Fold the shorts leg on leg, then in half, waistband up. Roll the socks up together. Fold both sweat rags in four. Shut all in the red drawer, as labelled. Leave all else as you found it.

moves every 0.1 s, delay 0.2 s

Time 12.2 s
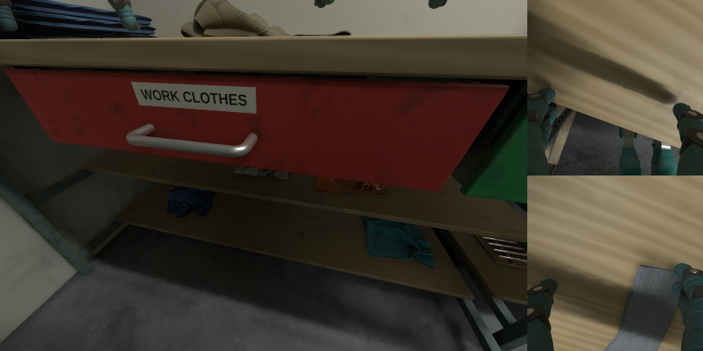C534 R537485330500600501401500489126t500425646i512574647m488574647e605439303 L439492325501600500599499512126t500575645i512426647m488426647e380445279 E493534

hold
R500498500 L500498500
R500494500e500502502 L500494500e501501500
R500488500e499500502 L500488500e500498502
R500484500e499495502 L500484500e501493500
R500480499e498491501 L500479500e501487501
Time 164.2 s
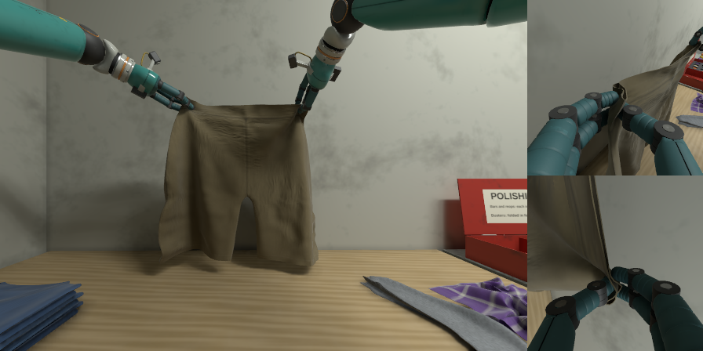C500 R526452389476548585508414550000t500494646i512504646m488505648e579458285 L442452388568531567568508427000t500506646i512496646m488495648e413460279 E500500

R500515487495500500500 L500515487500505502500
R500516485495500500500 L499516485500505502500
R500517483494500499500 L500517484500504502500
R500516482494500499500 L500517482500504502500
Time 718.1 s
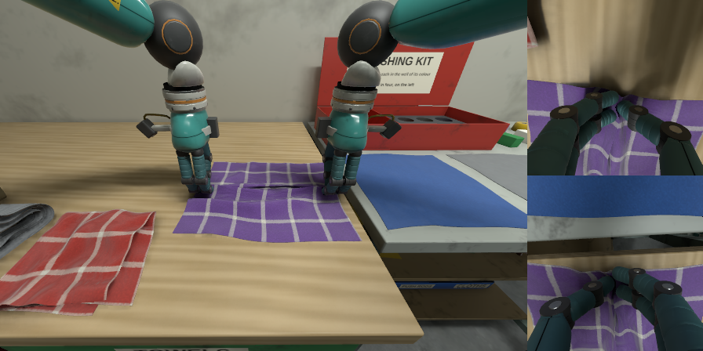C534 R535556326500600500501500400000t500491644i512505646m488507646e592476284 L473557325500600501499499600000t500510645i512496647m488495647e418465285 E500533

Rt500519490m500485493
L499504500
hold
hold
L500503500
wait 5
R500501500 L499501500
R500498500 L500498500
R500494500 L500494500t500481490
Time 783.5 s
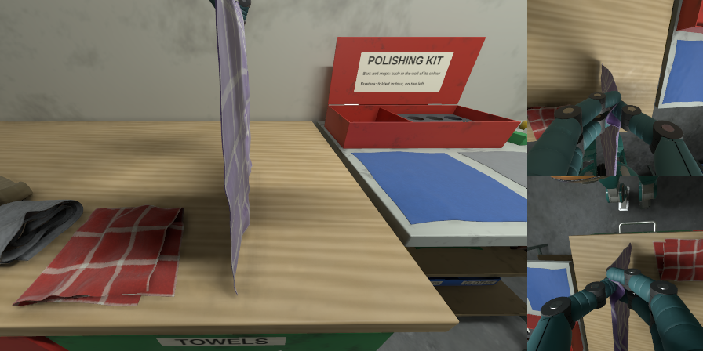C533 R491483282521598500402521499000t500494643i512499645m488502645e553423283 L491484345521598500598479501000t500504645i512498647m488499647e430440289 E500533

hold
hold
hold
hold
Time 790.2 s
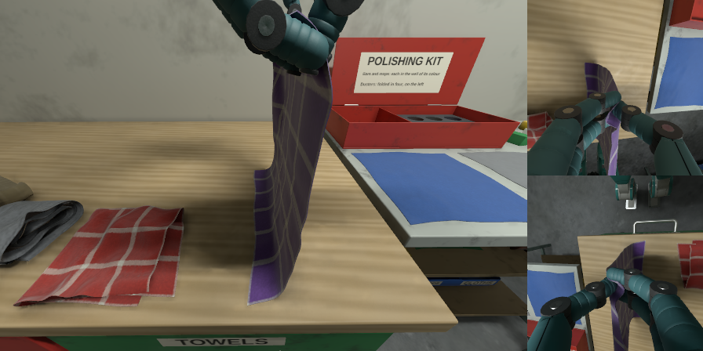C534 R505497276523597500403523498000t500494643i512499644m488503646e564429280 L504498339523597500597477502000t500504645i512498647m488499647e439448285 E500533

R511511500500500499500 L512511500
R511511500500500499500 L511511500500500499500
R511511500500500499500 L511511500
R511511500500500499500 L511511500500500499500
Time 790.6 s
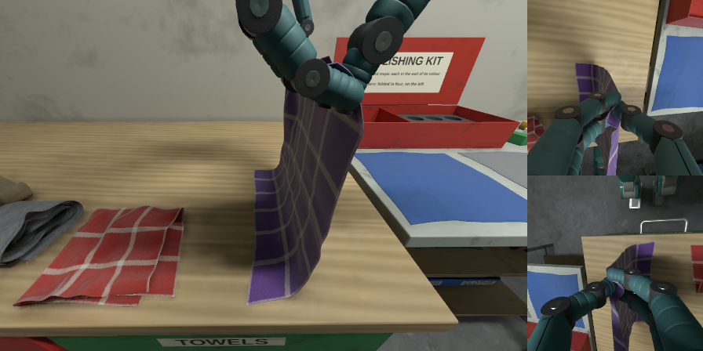C534 R510501276524597500403524498000t500494643i512499644m488503646e568432281 L509502339524597500597476502000t500504645i512498647m488499647e443451285 E500533

R511512500500500499500 L511512500500501499500
R511511500500500499500 L511512500501501499500
R511511500 L510511501501500499500
R510511500500500499500 L510511500500500499500
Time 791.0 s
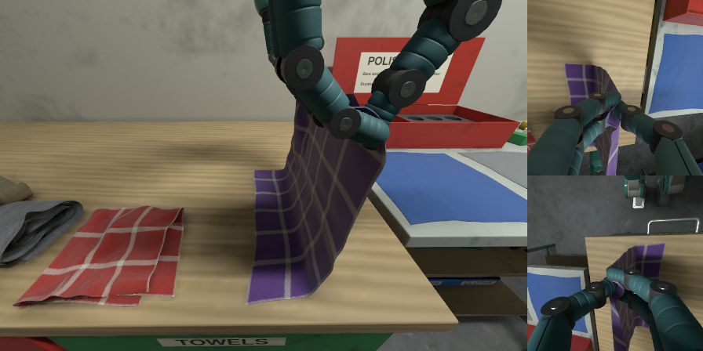C534 R515506276526597500403526498000t500494643i512499644m488503646e572434281 L514507339525597500597475501000t500504645i512498647m488499647e446454285 E500533

R510512500 L511512500500500499500
R510512500500500499500 L511512500500500499500
R511512500 L510512500500500499500
R510512500500500499500 L509512500500500499500
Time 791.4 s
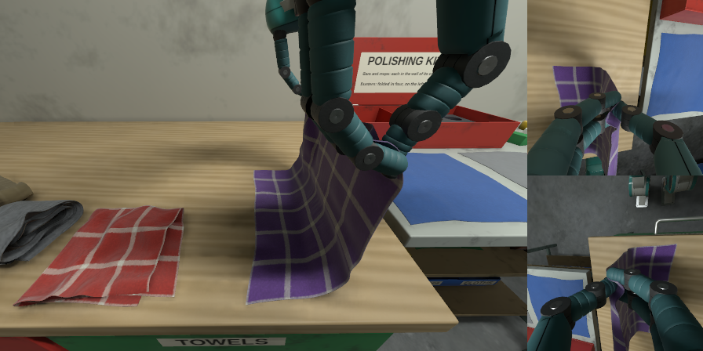C534 R520512276527596500404527498000t500494643i512499644m488503646e576438281 L519513339527596500596473501000t500504645i512498647m488499647e451458285 E500533

R510511500e505502500 L510512500500500499500
R510512500500500499500 L510512501
R509512500500500499500 L509512500500500499500
R507509500 L507508500
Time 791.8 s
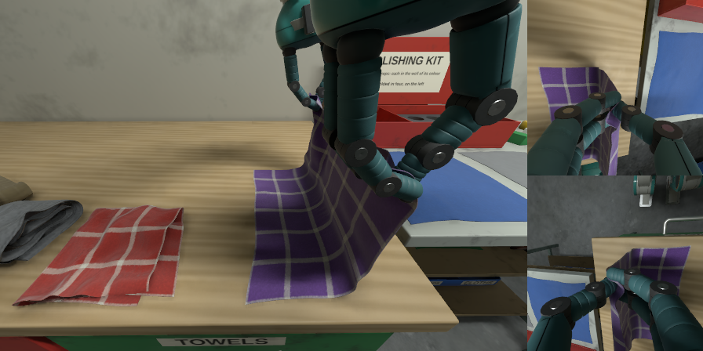C533 R525514282528596500404528499000t500494643i512499644m488503646e579437286 L525516344528596500596472500000t500504645i512498647m488499647e455458291 E500533

R505507500 L506507500
R503504499
R501501500
hold
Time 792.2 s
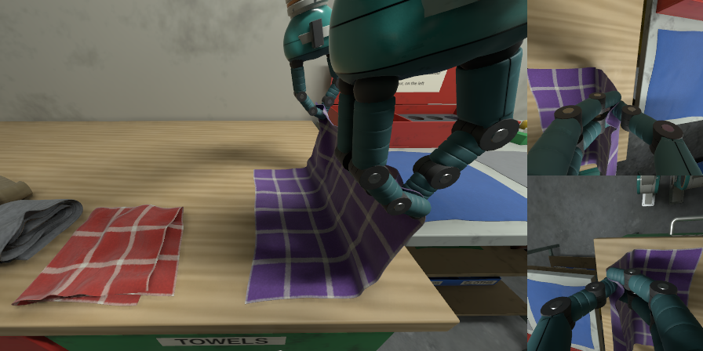C533 R528518282529596500404529499000t500494643i512499644m488503646e581439287 L528519344529596500596471500000t500504645i512498647m488499647e459460291 E500533

hold
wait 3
R501503500500500499500 L501503500500500499500
R503506500500500498500 L502507500
R504510500500500498500 L503511500500500498500
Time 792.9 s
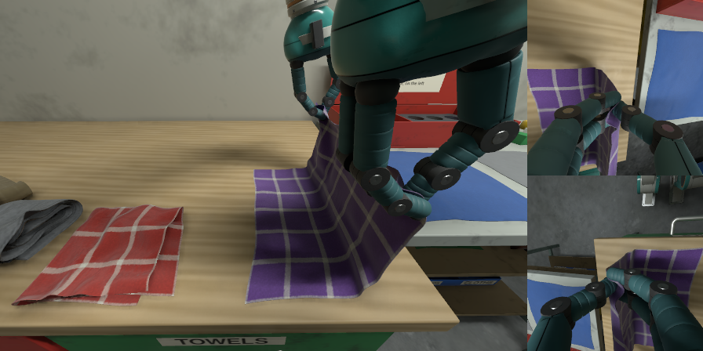C533 R528518282529596500404529499000t500494643i512499644m488503646e582439287 L528519344529596500596471500000t500504645i512498647m488499647e459460291 E500533

R503513500500500498500 L503513500500500497500
R501514499500500497500 L501514500500500497500
R500514500501500497500 L499514500500500497500
R498514500501500497500 L497514500501500497500
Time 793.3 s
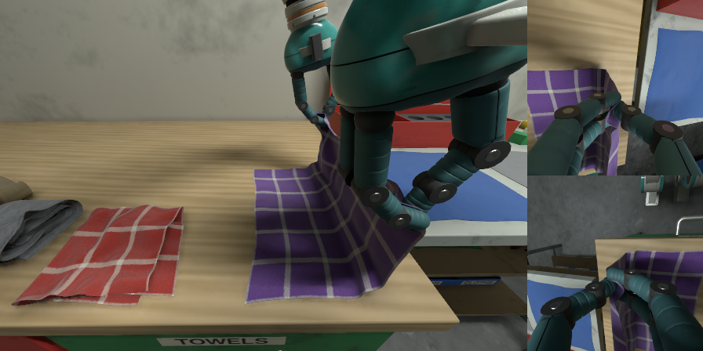C533 R529522282531595500405531499000t500494643i512499644m488503646e581441288 L529523344532595500595468500000t500504645i512498647m488499647e458463291 E500533

R495514500500500497500 L495514500500500497500
R493514500500500497500 L493514501500500497500
R493513500500500497500 L493513500500500497500
R492512500500500497500 L492512500500500497500
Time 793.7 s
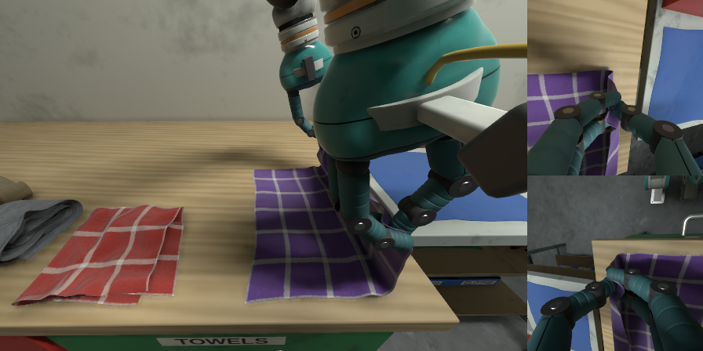C533 R528528282536593500407536500000t500494643i512499644m488503646e576445290 L528529344536593500593464500000t500504645i512498647m488499647e454467292 E500533

R491511499500500497500 L491511500500500497500
R489511499500500497500 L490511500500500497500
R489510500500500497500 L488511500500500497500
R489510500500500497500 L488510500500500497500
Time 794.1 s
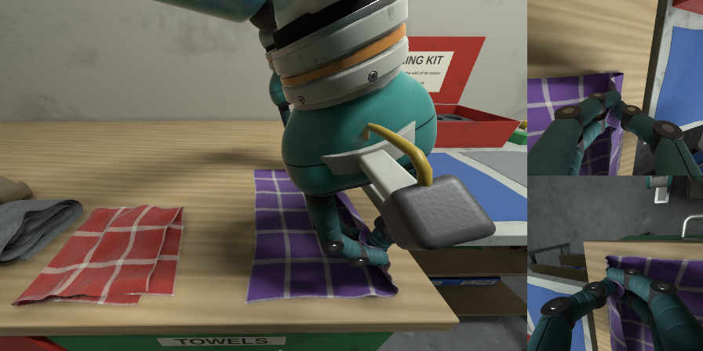C533 R525533282540592500408540500000t500494643i512499644m488503646e569450292 L525535344540592500592460500000t500504645i512498647m488499647e449471292 E500533

R488509500500500497500 L488509500500500497500
R488509500 L489509500500500497500
R488509500501500498500 L488509500500500498500
R488508500501500498500 L488508500500500498500
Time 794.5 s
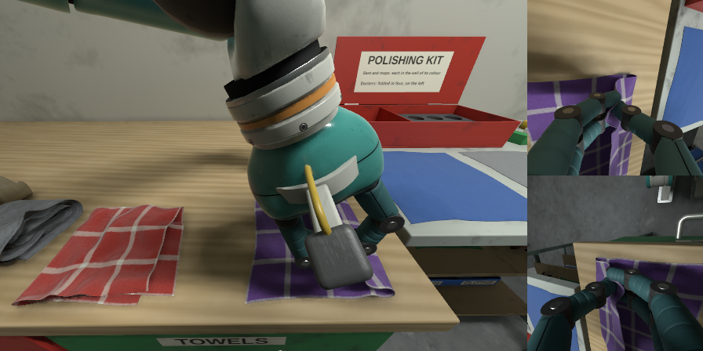C533 R519538282545589500411545500000t500494643i512499644m488503646e559455293 L519539344545590500590455501000t500504645i512498647m488499647e440476292 E500533

R487507499500500498500 L487507500500500497500
R487508499500500497500 L487508500500500497500e487503497
R488507500500500497500 L487507500500500498500e488503497
R490505500 L490505500500500498500e490504498
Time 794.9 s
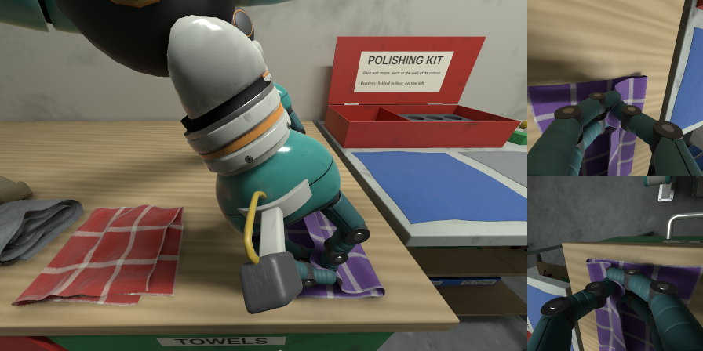C533 R515541282547588500412547500000t500494643i512499645m488503646e553457293 L515542344547588500588453501000t500504645i512498647m488499647e435478291 E500533

R493505500500500499500 L492505499
R496502500 L496502500500500499500
hold
hold
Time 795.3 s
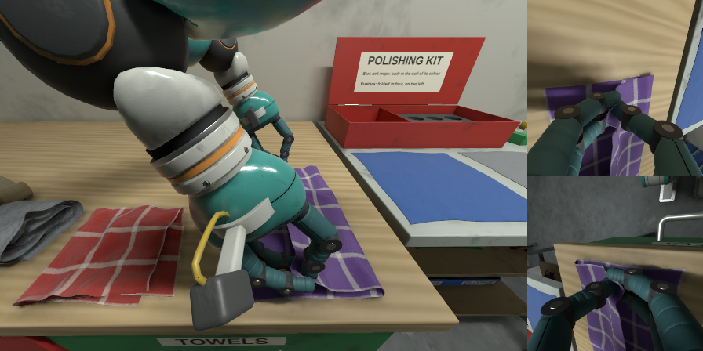C533 R510544282550587500413550500000t500494643i512499645m488503646e547460292 L510545344550587500587450501000t500504645i512498647m488499647e431480290 E500533

hold
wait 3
R498500500 L499500501
R496501501 L497500501500501501500
R494502501499500501500 L495501501
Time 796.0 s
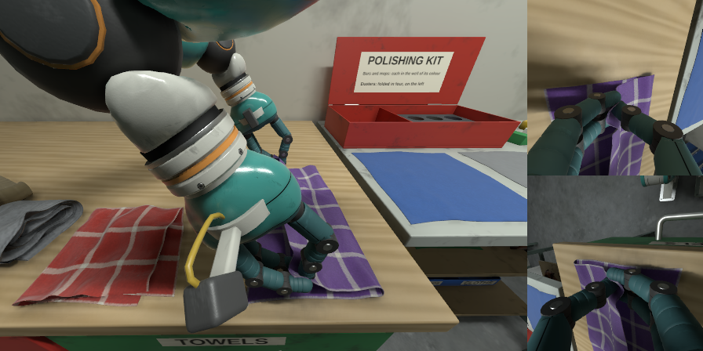C533 R510544282550586500414550500000t500494643i512499645m488503646e546460292 L510545344550586500586450501000t500504645i512498647m488499647e431480290 E500533

R493502501499500502500 L493502501500500502500
R492503500500500502500 L492503501
R492503500500499502500 L492502501500500502500
R492503500500499502500 L492503500500500502500
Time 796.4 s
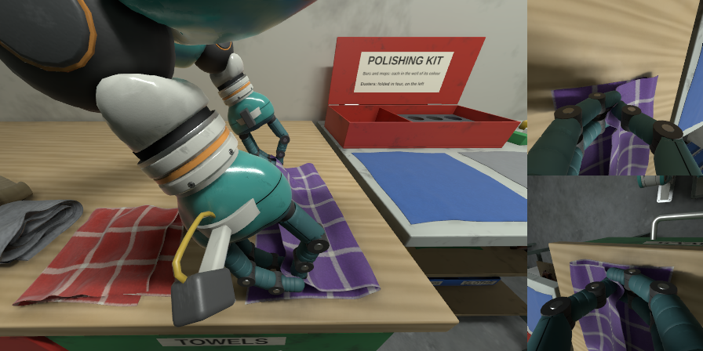C533 R508545282549587500413549500000t500494643i512499645m488503646e545461292 L508546345549587500587451500000t500504645i512498647m488499647e430480290 E500533

R492503501500500502500 L493502500500500502500
R492503500500500502500 L493503500500500502500
R493503500500500502500e495499499 L493504501500500502500
R494503500500500502500 L494503500500500502500
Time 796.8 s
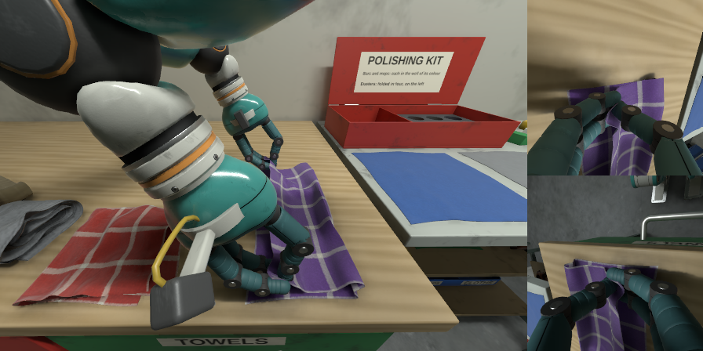C533 R504546283546589500411546499000t500494643i512499645m488503646e544462291 L504547345546589500589454500000t500504645i512498647m488499647e429479290 E500533

R496502500 L495502500
R498501500
hold
hold
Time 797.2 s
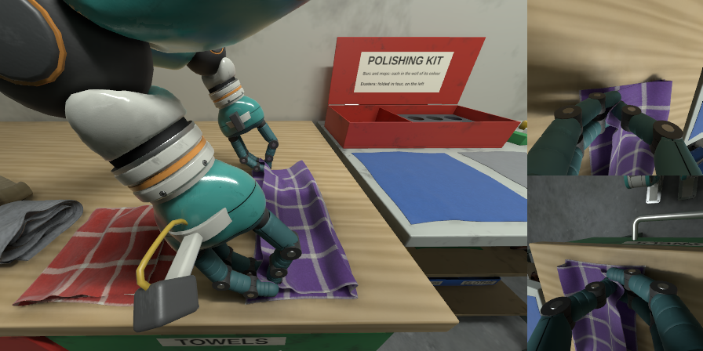C533 R502547283544590500410544499000t500494643i512499645m488503646e542463291 L502548345544590500590456500000t500504645i512498647m488499647e428479290 E500533

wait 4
R499499499500500503500t500512494i500492495m500489494 L498500500501500503500t500484490i500514491m500514492
R497497499501501507500t500499499i500506499m500502498 L497499500501500507500t500499497i500499497m500499497
R497497500501501511500t500485503i500521502m500517501 L497499500500500511500t500516500i500482499m500482499
R498498499500500513500t500479503i500525502m500522501 L498499500499500513500t500522501i500478500m500482500
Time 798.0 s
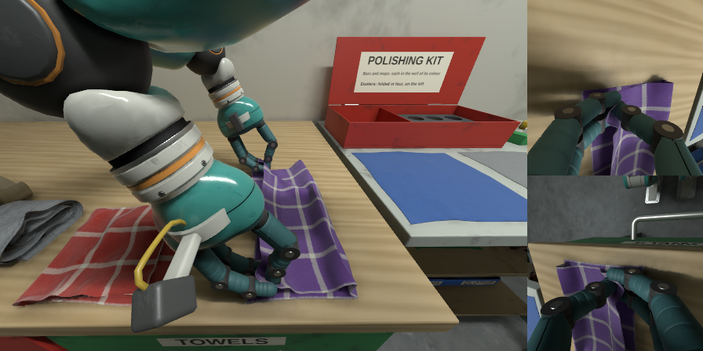C533 R501547282543590500410543499000t500494643i512499645m488503646e543462291 L501548345543590500590457500000t500504645i512498647m488499647e428479290 E500533

R499500500499500512500t500479503i500523502m500521501 L499499500500500512500t500525502i500476500m500475501
R498500500500500510500t500489501i500512501m500511501 L498499500500500510500t500513501i500487500m500486501
R496499500500500508500t500497500i500504500 L497500500500500508500t500504500i500495500
R496499500500500506500m500501500 L496499500500500506500m500499500
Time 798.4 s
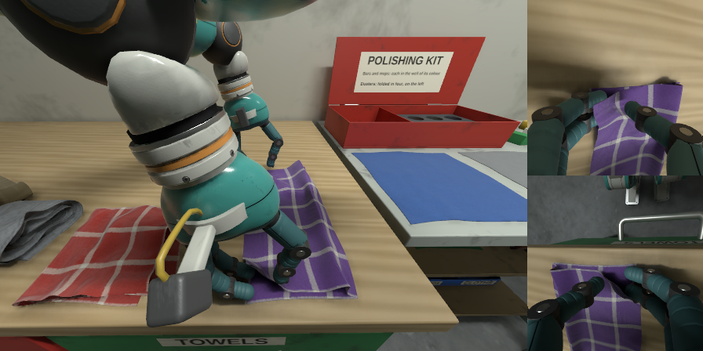C533 R500547282525597500403525500032t500474645i512524646m488524646e554462293 L499548345525597501597475500031t500525645i512476646m488478646e436474292 E500533

R497500500500500504500 L497500500500500505500t500499500
R497500500500500504500 L497500500500500504500
R497500500500500503500 L497500500500500503500
R497500500500500503500 L496500500500500503500
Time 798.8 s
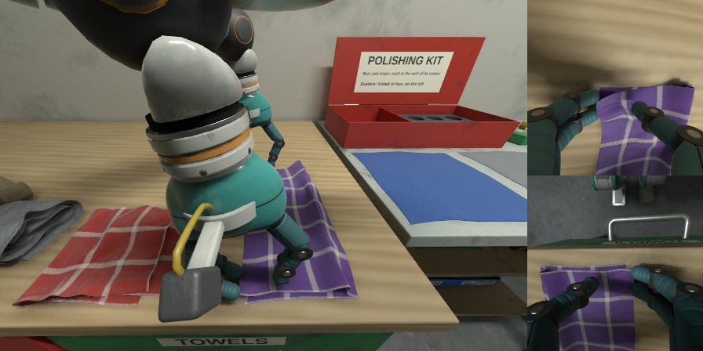C533 R498547282517599500401517500035t500473645i512526646m488526647e556462293 L498548345517599500599483500036t500527645i512474646m488474647e438472292 E500533

R497500500 L497500500
R499500500500500501500 L498500500500500501500
hold
R500500500
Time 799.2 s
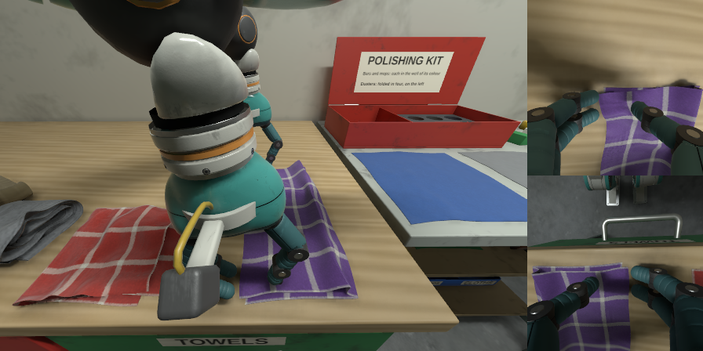C533 R497547282513599501401513500035t500473645i512525646m488526646e558462293 L497548345513599500599487500035t500527645i512474646m488474646e439472292 E500533

hold
hold
R500491501500498500500t500491500i500509500m500509500 L500491500500499500500t500509500i500491500m500491500
R500483502499495500500t500483500i500517500m500517500 L499483500500497500500t500517500i500483500m500483500
R501480503500491500500i500516500m500516500 L497479500500493500500t500516500m500484500
